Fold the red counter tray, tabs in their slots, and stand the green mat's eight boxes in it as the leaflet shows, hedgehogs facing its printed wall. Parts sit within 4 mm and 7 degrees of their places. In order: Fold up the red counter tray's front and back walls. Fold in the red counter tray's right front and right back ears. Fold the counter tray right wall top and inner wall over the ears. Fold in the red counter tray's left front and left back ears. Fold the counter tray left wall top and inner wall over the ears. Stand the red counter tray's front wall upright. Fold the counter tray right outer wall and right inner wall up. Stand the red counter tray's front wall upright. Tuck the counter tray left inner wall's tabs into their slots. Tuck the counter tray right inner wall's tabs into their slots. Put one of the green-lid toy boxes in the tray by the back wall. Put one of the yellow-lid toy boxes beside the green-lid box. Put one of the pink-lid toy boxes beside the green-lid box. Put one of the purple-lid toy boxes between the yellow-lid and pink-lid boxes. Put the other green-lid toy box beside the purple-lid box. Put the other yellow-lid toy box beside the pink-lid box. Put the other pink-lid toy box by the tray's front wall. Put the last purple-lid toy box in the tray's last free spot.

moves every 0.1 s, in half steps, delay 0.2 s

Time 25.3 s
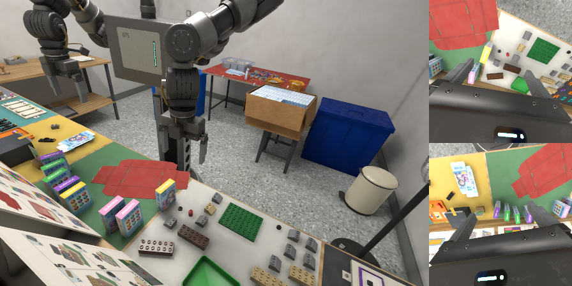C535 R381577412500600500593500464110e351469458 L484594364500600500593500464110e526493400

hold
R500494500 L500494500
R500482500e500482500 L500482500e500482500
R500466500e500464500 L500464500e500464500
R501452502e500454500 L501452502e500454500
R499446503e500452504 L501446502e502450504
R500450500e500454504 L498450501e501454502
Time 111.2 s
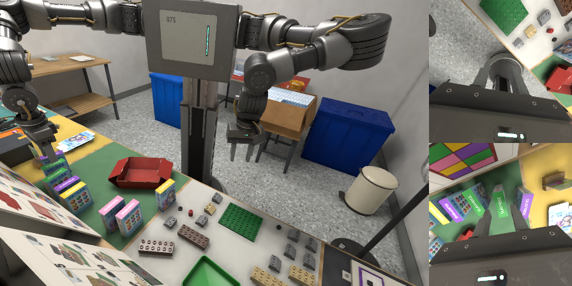C535 R370618379500600499418500557043e343517425 L532607379499600500400499496043e586510377

L502498499
hold
hold
R500500500
R506498504500504500460 L492502501500494500540
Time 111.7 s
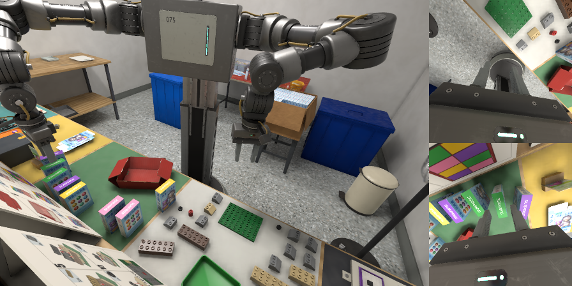C535 R369618379500600500418500557043e343517425 L534606379500600500400500496043e589510379

R538490534500520500460 L449508508502472499540
R574482566500536500460 L404514519504448498540
R593482580499544498460 L378516526503436497540e367510448
R599490580500546496473 L374516525503434497540e361514459
R606502575501544491500 L376516525504434498534e369522473
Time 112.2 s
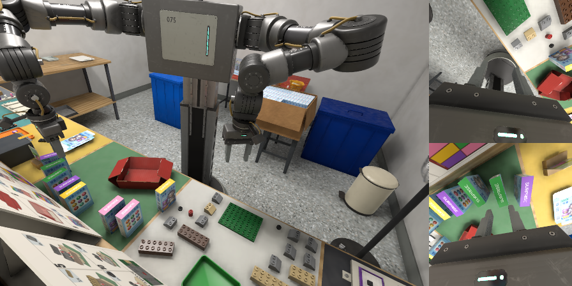C535 R377616386500600499426500568027e342517426 L524608381500600502403500477062e578512373

R614514569501544487500 L378518524504434498500
R617520566500544485500 L379518523504434498500
R615524562500542485500e543540458 L379520523504434498500
R612528559499540483500e549548457 L383526517506436498500
R612532554500540480500e555560461 L387534511509438496500
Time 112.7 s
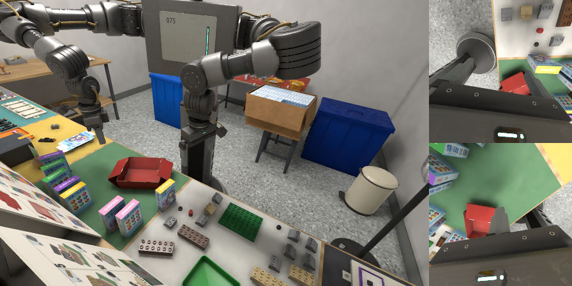C535 R405617405508600497460506591000e346523421 L491612387501600505434505425110e542518367

R604544541498532479500e549574473 L400544501511444495500
R596552527498524479500e542582486 L411550494514448496500
R578554515497518482500 L425548493512456497500
R562548508496514484500 L438542492509464496500
R543536504497508488500 L458530494507474497500
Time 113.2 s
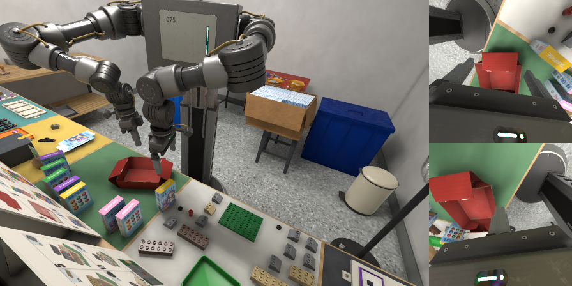C535 R433628417523597491491511599000e360540412 L463622389501599515482515403110e518530371

R524522501497504493500 L474518496504484498500
R513512499 L488510497503492501500
R506504499499500498500 L495504498
R503500501499500498500 L499502498
R500500500
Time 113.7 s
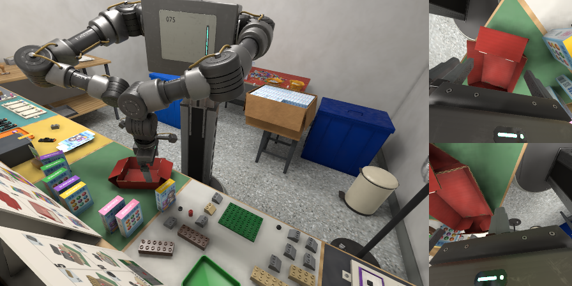C535 R444636418530594487500513599000e363553415 L452630388499598521504521402110e508537375

hold
R500500500
R500504500 L502502499
R500518496499500503500 L501518502
R502532488496502506500 L500534504
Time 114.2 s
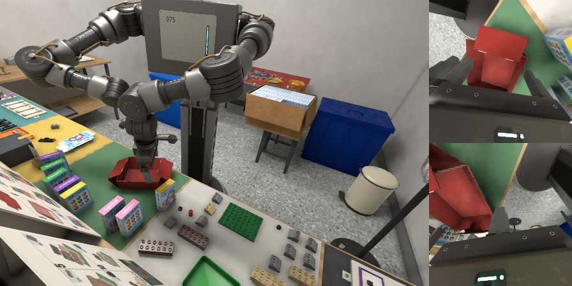C535 R444636418531594487500514599000e363553415 L452630388499598521504521402110e508537375

R502522480490504502500 L500534511
R503504471486504493500 L499520513
R502494469487504479500 L498510516
R500494470490504467500 L498504516
R498494470495504463500 L498502516
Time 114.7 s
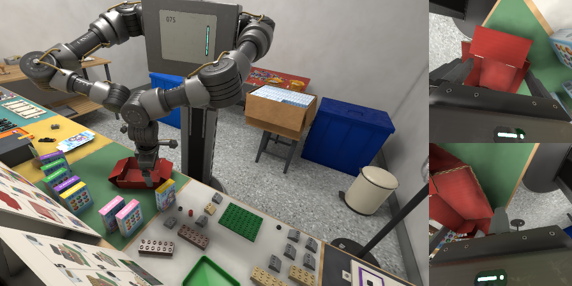C535 R445640414531593481502520598000e362558418 L452636389499598521504521402110e508541376

R499496472497502467500 L498502512
R501496478498500475500 L501502506500498500500
R502498484498500486500
R501498491499500492500
hold
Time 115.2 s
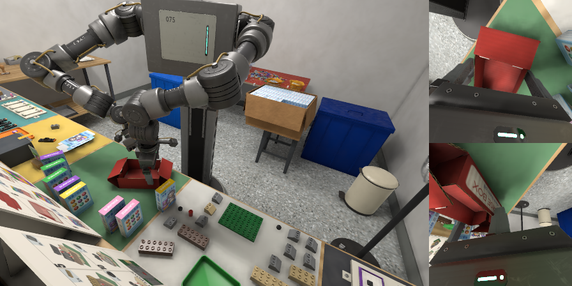C535 R445639408554581477509522597000e348562435 L452637392499598521504521402110e508543377

L500500504
hold
L499500503500500500500
L499508503489498500500e496498502
L500518504480496500500e489500505
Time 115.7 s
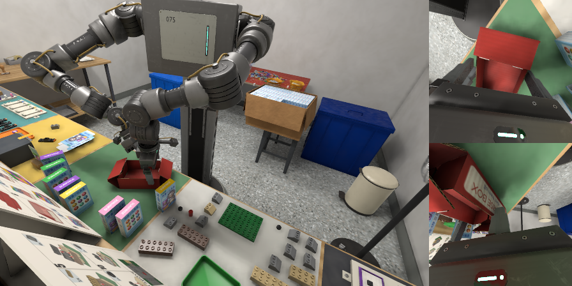C535 R445639407557579477510522597000e347562437 L452637392499598520505520402110e508543377

R500500500500498500500 L500528504473498498500
R498500505501496502500 L499534503476500499500
R498498516500496504500e499492494 L500532500484500504500
R494494527500498511500 L502530499496500510500
R473482533507496527500 L502524499500500515500
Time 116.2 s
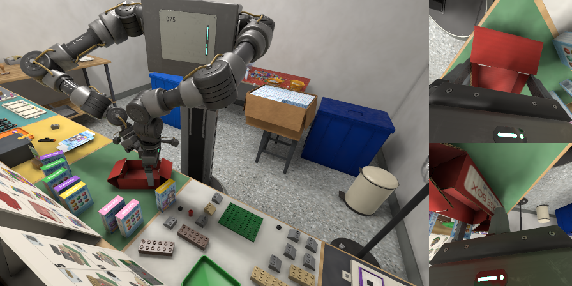C535 R444639407557579478508521597000e347562437 L452642392499600500507500400110e505544378

R445468530514492544500 L503522501501500517500
R424454511518490553500 L503518501502500514500
R419450493521492554500e563380387 L502512499501500508500
R443464489515496539500e551414420 L500506500
R474484496
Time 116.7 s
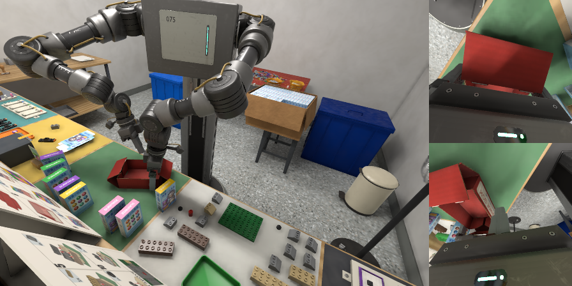C535 R432631413530595489497513599000e351548423 L452648392487599499507500400110e512549377

hold
hold
R483492485498472501528 L500502500500500500495
R467482468496442500500 L500504500
R459478461493430499500
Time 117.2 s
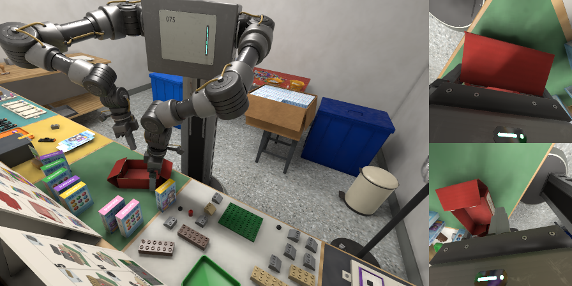C535 R427628412518598494492508599000e357537414 L452648392486599499507500400110e513550377

R460478463493430499500
R461482464490432498500e474470520
R467486464489434494500e473476522
R476498464483438485500e471490530 L500504500500500500495
R484508468480442478500e466506538
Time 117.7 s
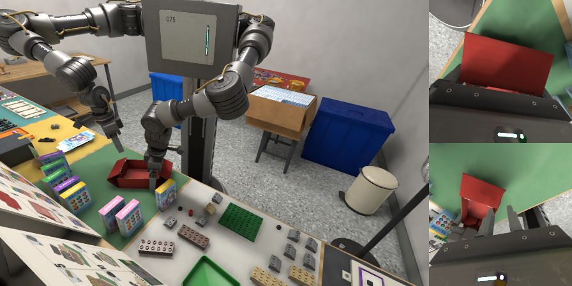C535 R416623403522598499436515576028e349530419 L452648392486599499507500400108e513550377

R492516471479448472500
R496520471478450468500
R499522472477452466500
R498522475478452468500
R497518477481458471500
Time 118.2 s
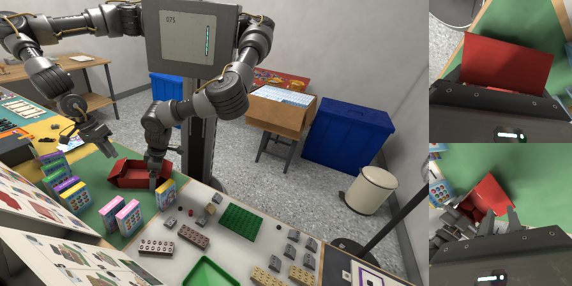C535 R414626394544590498415542532028e341532428 L452648392486599499507500400108e513550377

R498514481483464475500
R498510486488474481500
R499508492493484488500
R500504496496492495500
R502502499497496499500
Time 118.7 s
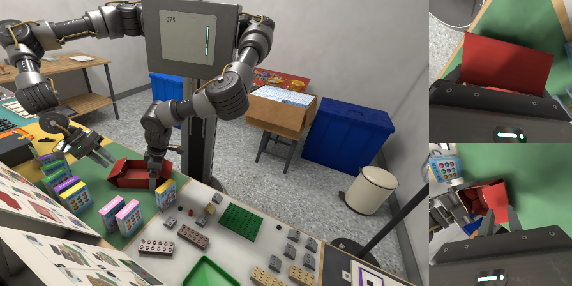C535 R413630389563578504422563497028e341538430 L452648392486599499507500400108e513550377

hold
R500500500
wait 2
R502518504500502500500
R503534507
R507534506500502500500
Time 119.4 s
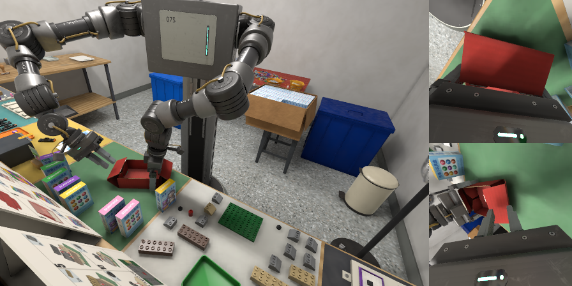C535 R413630389564577504423564494028e342539430 L452648392486599499507500400108e513550377

R512522502500502500500
R518510501501502502500
R522500501500500504500
R526494500499500507500
R526492500499500509500
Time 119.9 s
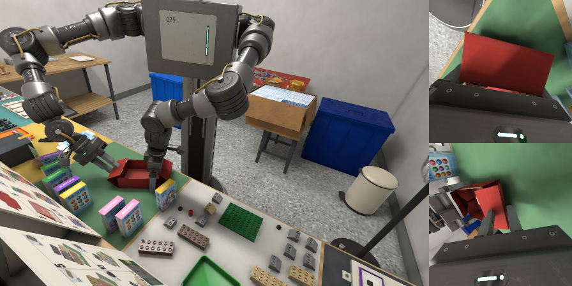C535 R416637390564577503423564496028e343543430 L452648392486599499507500400108e513550377

R522494501499500509500
R520494500499500509500
R518498501499500509500
R515498500499500509500
hold
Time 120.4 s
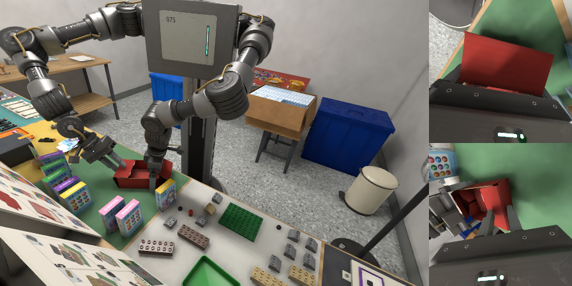C535 R422635391558582503419558495028e346542426 L452648392486599499507500400108e513550377

R504500498
hold
hold
hold
R500508500500500515492e517486478
